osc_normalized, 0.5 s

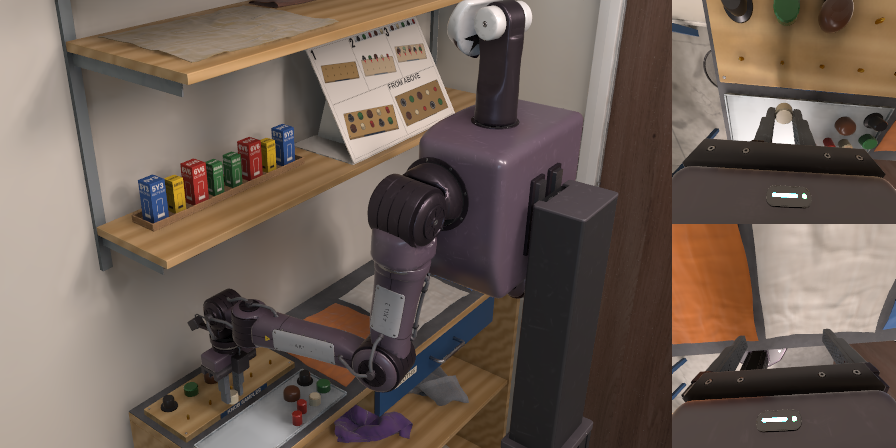R 391 -264 922, 0 0 -100, 0 -100 0, 110. L 462 285 895, 0 0 -100, 0 -100 0, 24. Base. Camera -575 1154 1966, 58 -68 -45, -76 -64 -1

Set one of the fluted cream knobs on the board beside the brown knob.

[0.001, -0.001, -0.001, 0.000, 0.000, 0.000, -1.00, 0.423, -0.384, 0.001, 0.000, 0.003, 0.000, 1.00, 0.000, 0.000, 0.000]
